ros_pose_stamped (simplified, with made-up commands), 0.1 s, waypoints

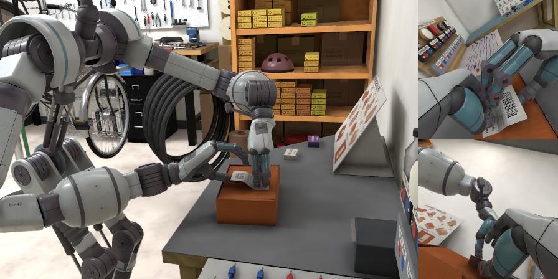R 641 -97 126, 79 41 -45, 43 14 89, 42, tips 22 24 153, 30 87 155, 6 86 155. L 702 -92 97, 1 -2 -100, -35 94 -2, 14, tips 22 -41 152, 29 -76 154, 6 -76 153. Base. Camera 993 -1142 591, -36 87 -32, 93 37 -6
right_pose: {position: {x: 0.6410, y: -0.0969, z: 0.1258}, orientation: {x: 0.470, y: 0.710, z: 0.458, w: 0.256}}
right_gripper: {position: 0.0417}
right_thumb: {thumb_x: 0.0216, thumb_y: 0.0243, thumb_z: 0.1528}
right_index: {index_x: 0.0295, index_y: 0.0865, index_z: 0.1547}
right_middle: {middle_x: 0.0060, middle_y: 0.0864, middle_z: 0.1547}
left_pose: {position: {x: 0.7020, y: -0.0919, z: 0.0968}, orientation: {x: -0.178, y: 0.984, z: -0.010, w: 0.004}}
left_gripper: {position: 0.0145}
left_thumb: {thumb_x: 0.0219, thumb_y: -0.0411, thumb_z: 0.1522}
left_index: {index_x: 0.0295, index_y: -0.0759, index_z: 0.1538}
left_middle: {middle_x: 0.0062, middle_y: -0.0760, middle_z: 0.1535}
base: {forward: 0.0000, left: 0.0000, turn_left: 0.000}

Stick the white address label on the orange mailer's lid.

right_pose: {position: {x: 0.6416, y: -0.0963, z: 0.1250}, orientation: {x: 0.470, y: 0.710, z: 0.458, w: 0.256}}
right_gripper: {position: 0.0374}
right_thumb: {thumb_x: 0.0216, thumb_y: 0.0293, thumb_z: 0.1538}
right_index: {index_x: 0.0304, index_y: 0.0866, index_z: 0.1547}
right_middle: {middle_x: 0.0060, middle_y: 0.0863, middle_z: 0.1547}
left_pose: {position: {x: 0.7012, y: -0.0908, z: 0.0914}, orientation: {x: -0.173, y: 0.985, z: -0.010, w: 0.000}}
left_gripper: {position: 0.0178}
left_thumb: {thumb_x: 0.0219, thumb_y: -0.0402, thumb_z: 0.1531}
left_index: {index_x: 0.0296, index_y: -0.0768, index_z: 0.1547}
left_middle: {middle_x: 0.0062, middle_y: -0.0781, middle_z: 0.1545}
